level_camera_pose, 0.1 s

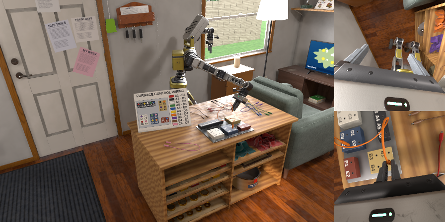R 486 893 1749, -53 82 -23, -40 0 92, 11. L 433 641 2663, 0 100 0, -2 0 -100, 110. Base. Camera 990, -2 45 89, 100 5 0
R622723687447582477460500592011 L608660916500600500498500400110 B500500500

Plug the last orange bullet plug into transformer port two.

R622727687447582477460500592000
